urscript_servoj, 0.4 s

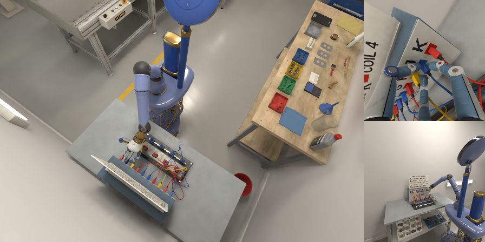R joints -18 29 15 105 84 -29 111, 656 215 203, 79 -2 -61, -61 1 -79, 23, tips 0 -17 145, 17 10 146, -19 10 146. Torso joints 558. Base. Camera 664 532 1315, -35 -15 -92, -54 84 7
servoj([-0.3063, 0.5020, 0.2544, 1.8246, 1.4680, -0.5138, 1.9364])
rq_move(215)
set_thumb([0.000, -0.017, 0.145])
set_index([0.017, 0.010, 0.146])
set_middle([-0.019, 0.010, 0.146])
set_torso([0.558])
set_base([0.000, 0.000, 0.0000])

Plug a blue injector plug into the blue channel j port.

servoj([-0.2507, 0.3285, 0.2513, 1.9752, 1.5068, -0.4538, 1.8969])
rq_move(200)
set_thumb([0.000, -0.023, 0.147])
set_index([0.020, 0.012, 0.146])
set_middle([-0.020, 0.012, 0.147])
set_base([0.000, 0.000, 0.0001])
